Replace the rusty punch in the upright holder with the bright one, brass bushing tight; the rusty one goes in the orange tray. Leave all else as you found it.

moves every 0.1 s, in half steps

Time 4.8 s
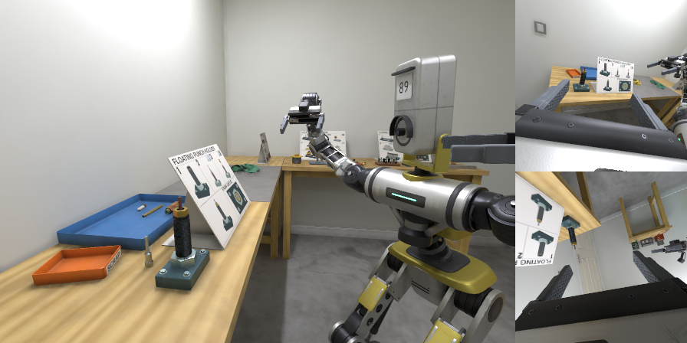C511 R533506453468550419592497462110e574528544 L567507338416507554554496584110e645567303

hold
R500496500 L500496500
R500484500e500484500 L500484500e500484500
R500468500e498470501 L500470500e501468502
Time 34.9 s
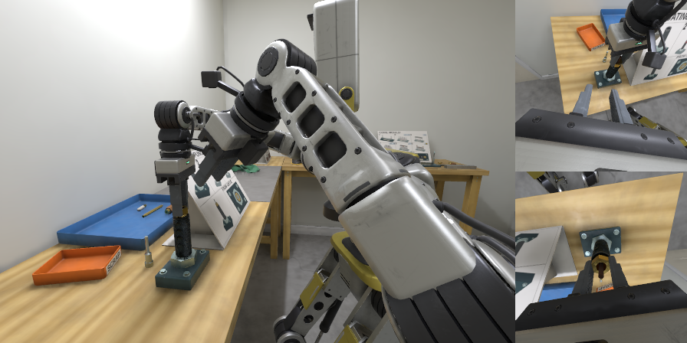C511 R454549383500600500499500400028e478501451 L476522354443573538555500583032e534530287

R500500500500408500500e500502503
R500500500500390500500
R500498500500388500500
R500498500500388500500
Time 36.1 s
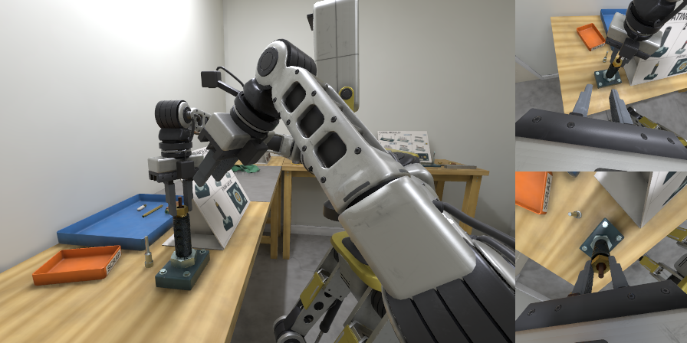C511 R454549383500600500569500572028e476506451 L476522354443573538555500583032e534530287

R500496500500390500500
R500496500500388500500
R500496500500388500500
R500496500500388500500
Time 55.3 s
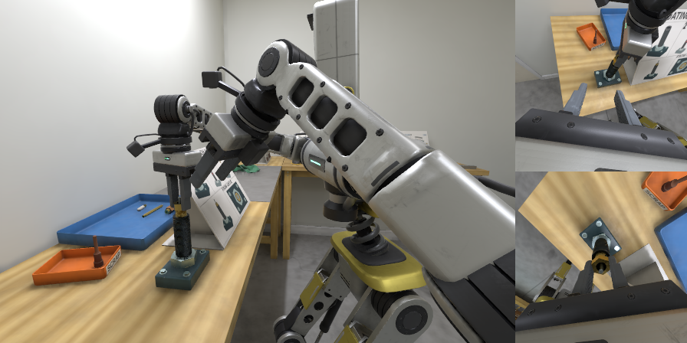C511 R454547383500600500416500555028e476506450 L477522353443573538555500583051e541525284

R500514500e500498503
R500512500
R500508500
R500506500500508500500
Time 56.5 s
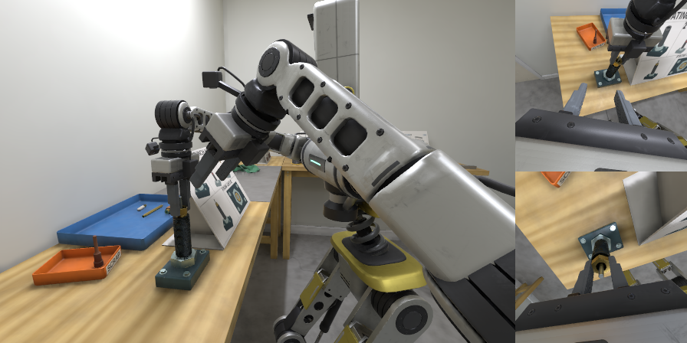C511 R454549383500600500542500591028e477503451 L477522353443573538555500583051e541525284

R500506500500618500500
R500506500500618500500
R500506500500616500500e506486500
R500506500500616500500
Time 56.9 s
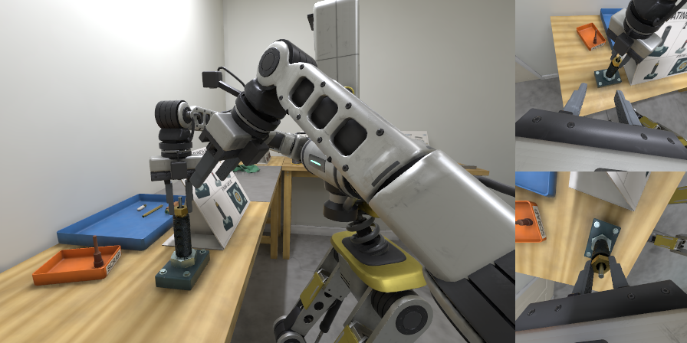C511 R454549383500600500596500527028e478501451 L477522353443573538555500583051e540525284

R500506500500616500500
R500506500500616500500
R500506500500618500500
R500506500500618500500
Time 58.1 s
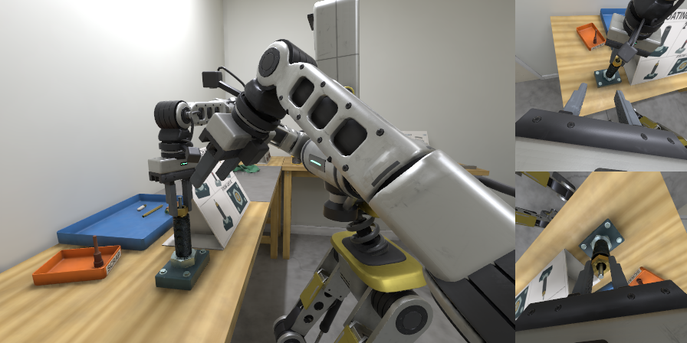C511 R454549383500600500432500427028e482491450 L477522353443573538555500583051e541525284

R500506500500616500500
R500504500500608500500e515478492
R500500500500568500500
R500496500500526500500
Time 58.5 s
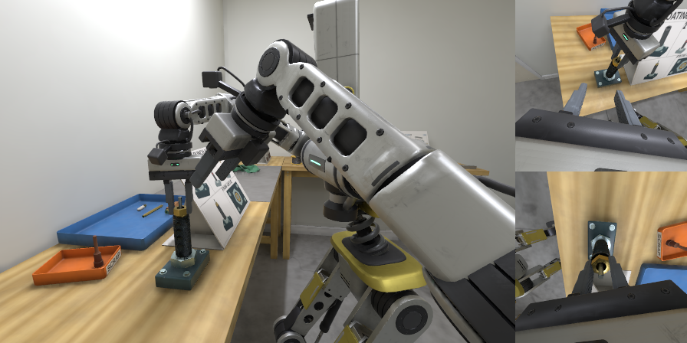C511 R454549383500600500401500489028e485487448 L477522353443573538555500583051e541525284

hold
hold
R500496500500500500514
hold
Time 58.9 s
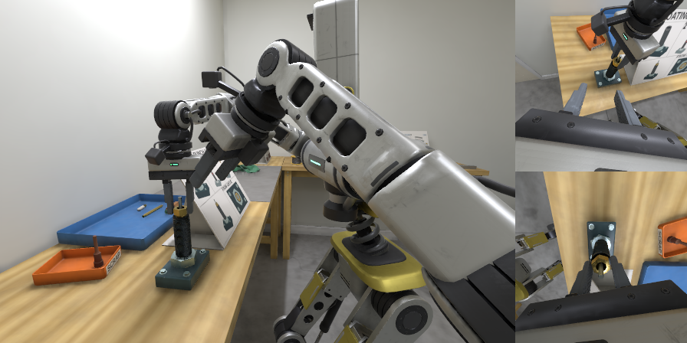C511 R454549383500600500400500492043e485487448 L477522353443573538555500583051e540525284

hold
hold
R500502500500492500500
R500502500500452500500
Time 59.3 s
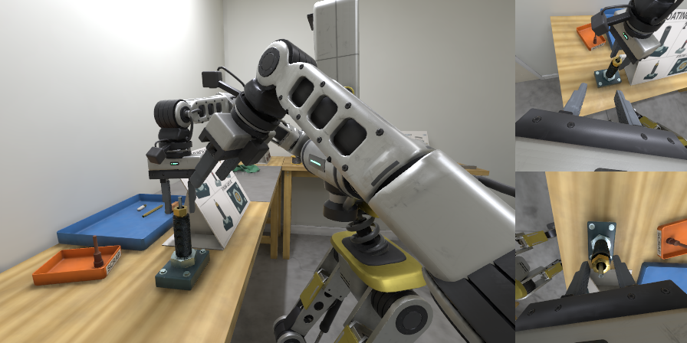C511 R454549383500600500401500485042e485487448 L477522353443573538555500583051e541525284

R500500500500408500500
R500500500500388500500
R500502500500384500500
R501502502500384500500
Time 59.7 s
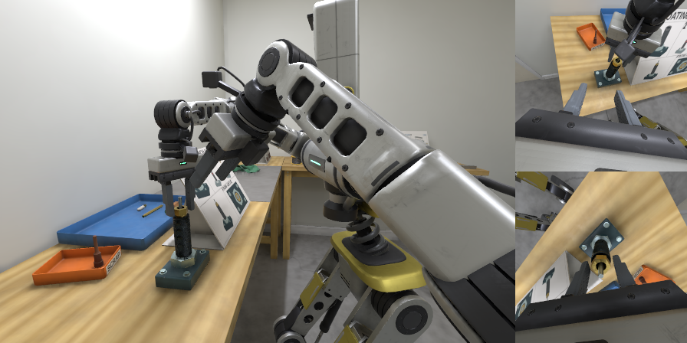C511 R454549383500600500444500417042e482491450 L477522353443573538555500583051e541525284

R500500500500384500500
R500500500500384500500
R500500500500384500500
R500500500500384500500
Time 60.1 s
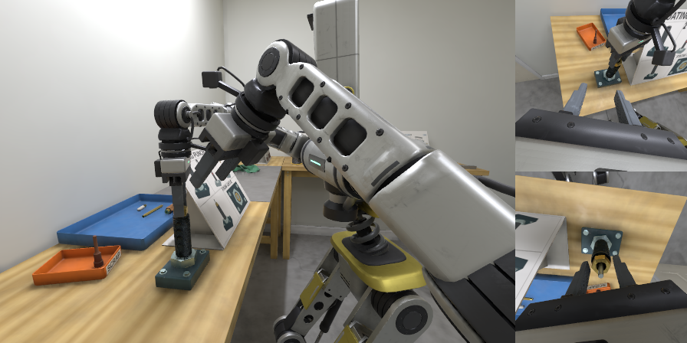C511 R454549383500600500528500404042e480495450 L477522353443573538555500583051e541525284

R500500500498384501500
R500502500500384500500
R500500500500384500500
R500500500500384500500e497508500
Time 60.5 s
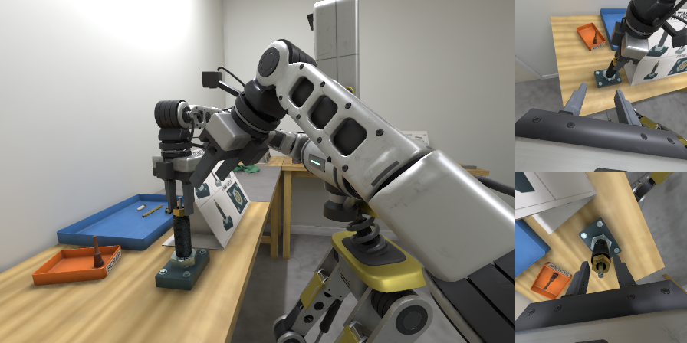C511 R454549383500600500591500459042e478499451 L477522353443573538555500583051e541525284

R500500500500384500500
R500500500500384500500
R500502500500382500500
R500502500500382500500
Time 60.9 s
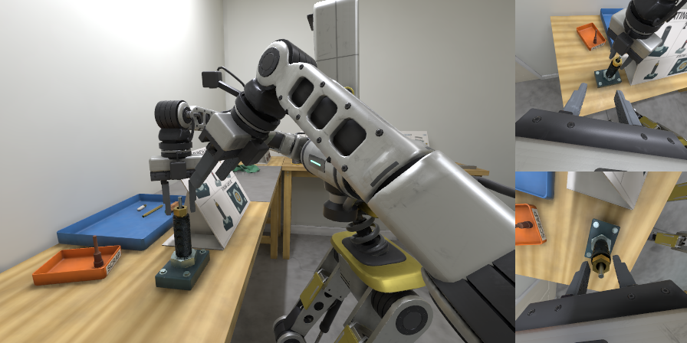C511 R454549383500600500590500544042e478501451 L477522353443573538555500583051e540525284

R500500500500384500500
R500500500500384500500
R500500500500384500500
R500500500500384500500
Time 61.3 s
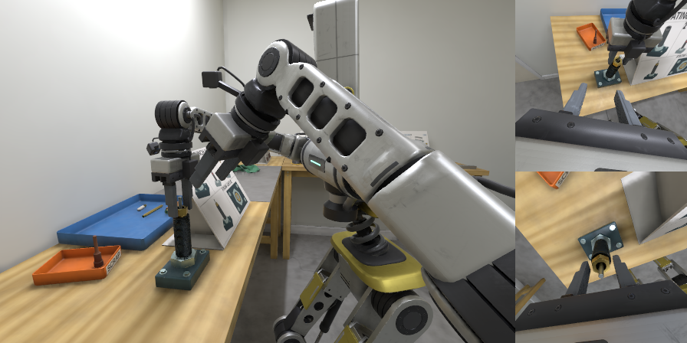C511 R454549383500600500524500597042e477504451 L477522353443573538555500583051e540525284

R500500500500384500500
R500500500500384500500
R500500500500392500460
R500502500500432500460
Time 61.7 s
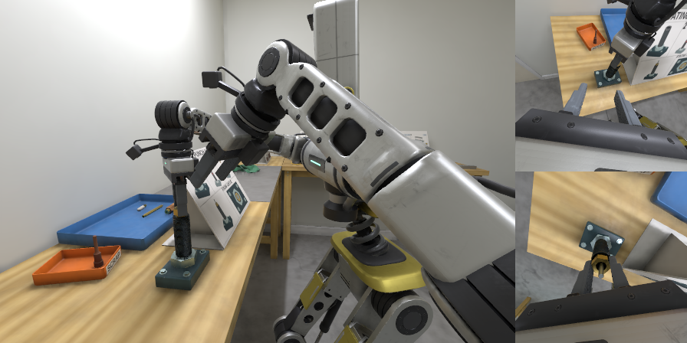C511 R454549383500600500447500585028e476506451 L477522353443573538555500583051e540525284

R500500500500476500470
R500500500500496500500
hold
hold
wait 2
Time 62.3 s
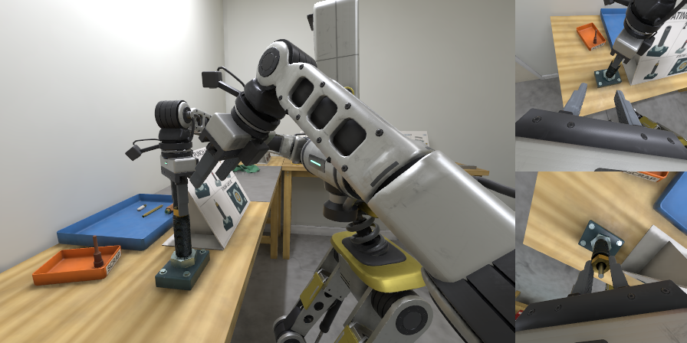C511 R454549383500600500443500582028e476507451 L477522353443573538555500583051e540525284

R500500500500548500500
R500502500500598500500e503486500
R500502500500616500500
R500502500500616500500
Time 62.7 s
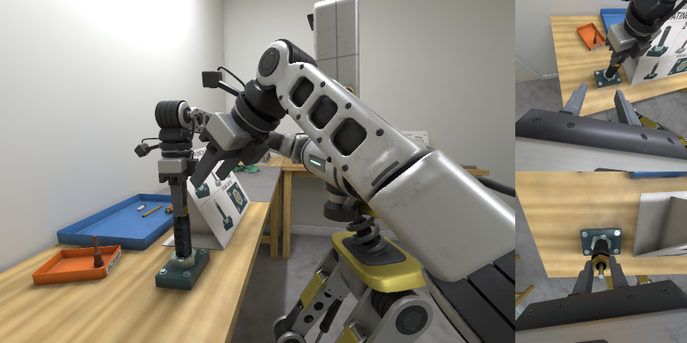C511 R454549383500600500497500600028e476504451 L477522354443573538555500583051e540525284

R500500500500616500500
R500500500500616500500
R500500500500616500500
R500500500500616500500
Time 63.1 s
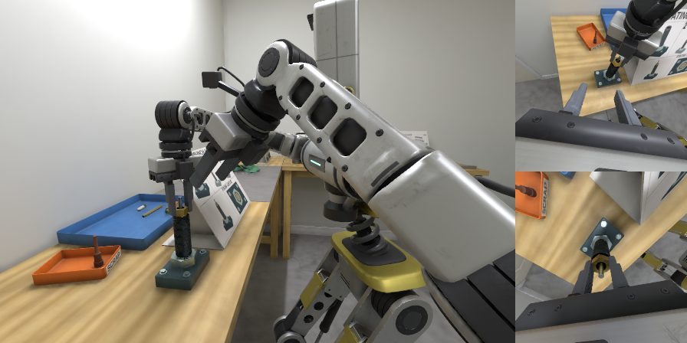C511 R454549383500600500581500559028e477503451 L477522353443573538555500583051e540525284

R500500500500616500500
R500500500500616500500
R500500500500616500500
R500500500500616500500e507482499
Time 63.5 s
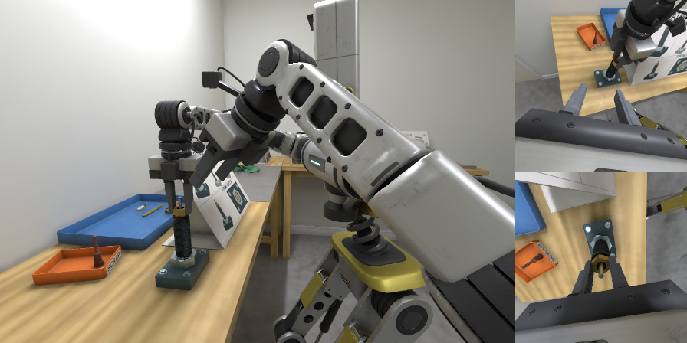C511 R454549383500600500597500476028e478500451 L477522353443573538555500583051e540525284

R500500500500618500500
R500500500500618500500
R500500500500616500500
R500500500500616500500
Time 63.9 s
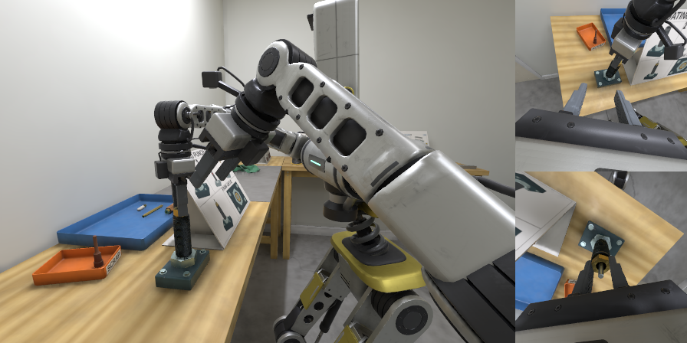C511 R454549383500600500553500415028e479497451 L477522353443573538555500583051e540525284

R500500500500616500500
R500500500500616500500
R500500500500616500500e511478498
R500500500500616500500
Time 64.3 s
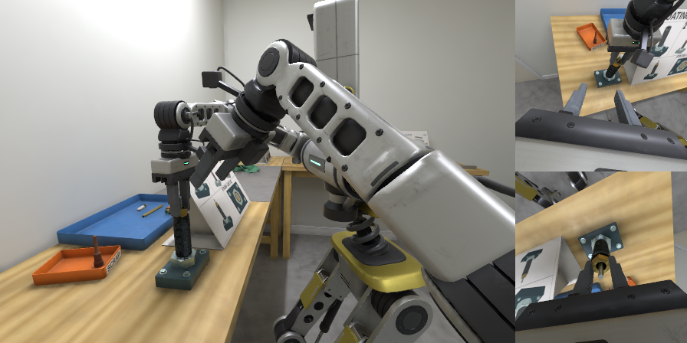C511 R454549383500600500459500409028e481493450 L477522354443573538555500583051e540525284

R500500500500616500500
R500500500500616500500
R500500500500616500500
R500500500500610500500
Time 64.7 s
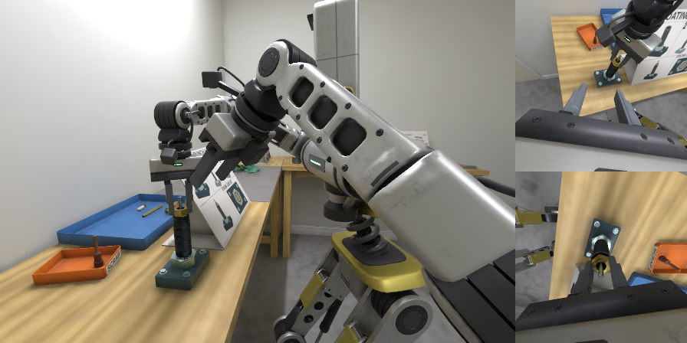C511 R454549383500600500404500472028e483489449 L477522354443573538555500583051e540525284

R500500500500570500500
hold
hold
hold
R500500500500500500514
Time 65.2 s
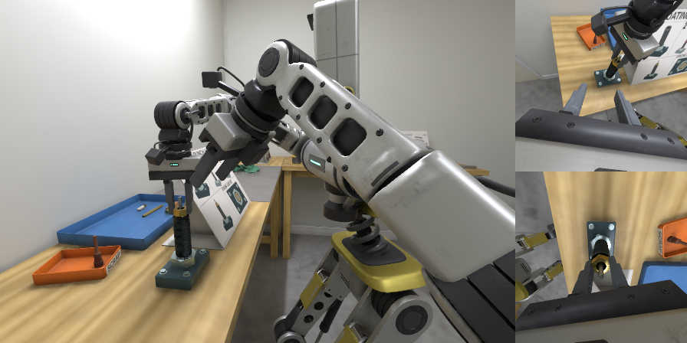C511 R454549383500600500400500492028e484488449 L477522353443573538555500583051e540525284

hold
hold
hold
R500500500500474500500
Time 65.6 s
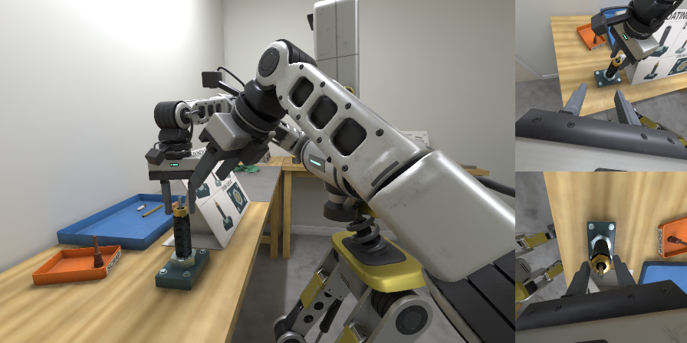C511 R454549383500600500400500492042e484488449 L477522353443573538555500583051e540525284

R500500500500430500500
R500500500500400500500
R500500500500390500500
R500500500500388500500
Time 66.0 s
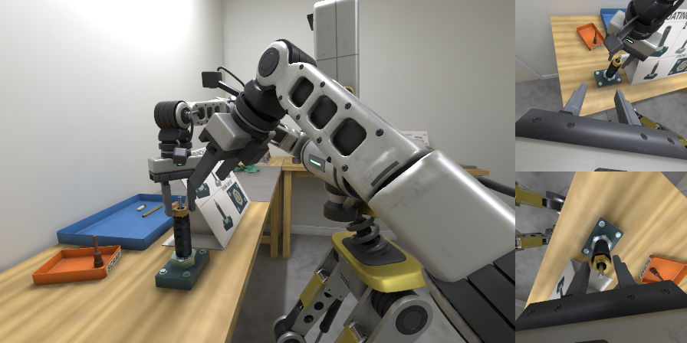C511 R454549383500600500426500433042e482491450 L477522353443573538555500583051e540525284

R500500500498388501500
R500502500500388500500
R500500500500390500500
R500500500500390500500
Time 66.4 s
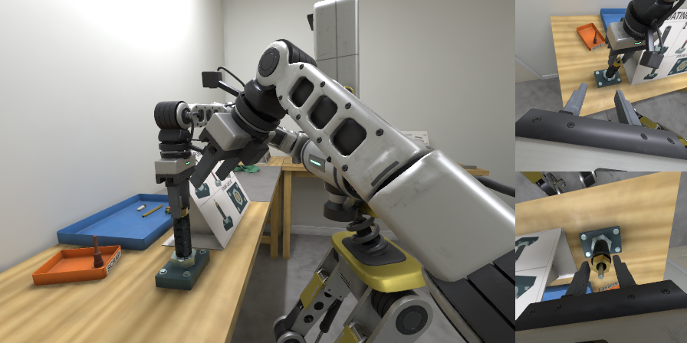C511 R454549383500600500500500400042e480495451 L477522353443573538555500583051e540525284

R500500500498388501500
R500502500500388500500e497508503
R500500500500388500500
R500500500500388500500
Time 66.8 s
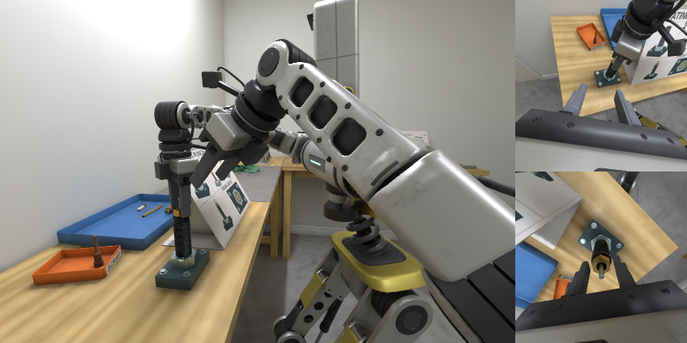C511 R454549383500600500574500433042e479498451 L477522353443573538555500583051e540525284

R500500500500388500500
R500500500500388500500
R500500500500390500500
R500500500500390500500
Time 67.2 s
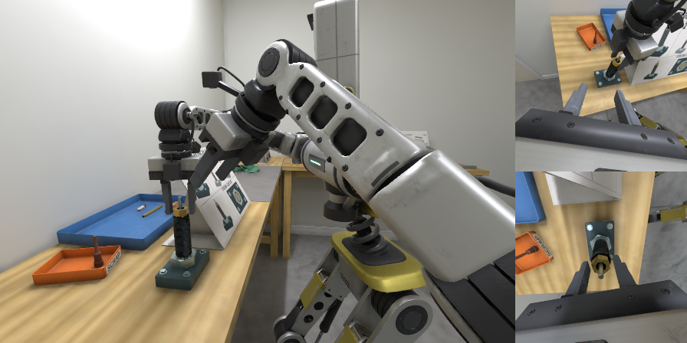C511 R454549383500600500599500510042e478501451 L477522353443573538555500583051e541525284

R500500500500388500500
R500500500500388500500
R500500500500388500500
R500500500500414500460
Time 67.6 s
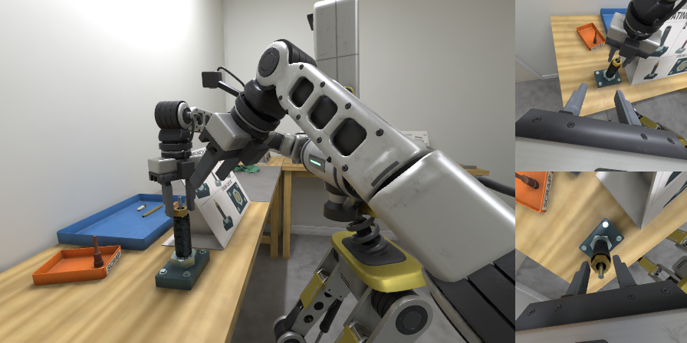C511 R454549383500600500559500581042e477504451 L477522353443573538555500583051e541525284

R500502500500458500460
R502500499500488500472
hold
R502500499500526500500
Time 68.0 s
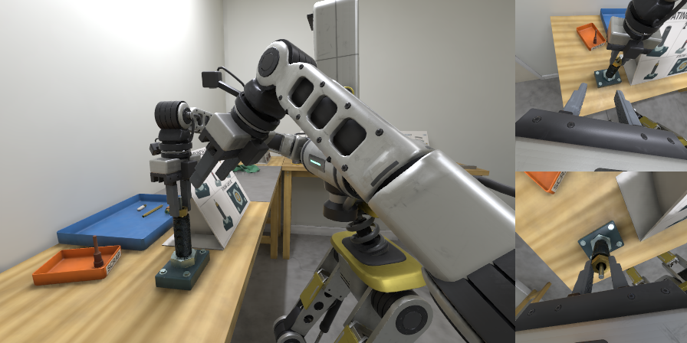C511 R454549383500600500542500591028e477504451 L477522354443573538555500583051e540525284

R502500499500570500500
R500500500500600500500
R502500499500610500500e506484500
R502500499500612500500
